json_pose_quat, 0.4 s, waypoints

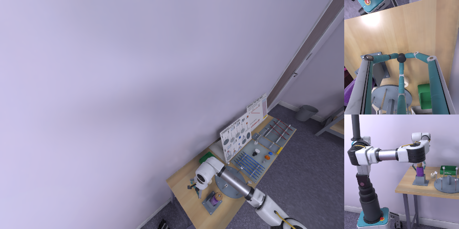R 481 24 43, 0 -1 -100, 88 48 0, 21, tips 0 -17 198, 14 9 199, -15 9 199. Base. Camera 197 41 967, 61 40 -68, 55 -84 0
{"arm": {"position": [0.481, 0.024, 0.043], "rotation": [0.002, 0.511, 0.860, -0.004], "gripper": 0.021, "thumb": [0.000, -0.017, 0.198], "index": [0.014, 0.009, 0.199], "middle": [-0.015, 0.009, 0.199]}, "base": [0.000, 0.000, 0.000]}

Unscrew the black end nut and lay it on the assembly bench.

{"arm": {"position": [0.481, 0.025, 0.015], "rotation": [0.001, 0.522, 0.853, -0.004], "gripper": 0.006, "thumb": [0.000, -0.001, 0.193], "index": [-0.009, -0.005, 0.189], "middle": [0.009, -0.006, 0.189]}}
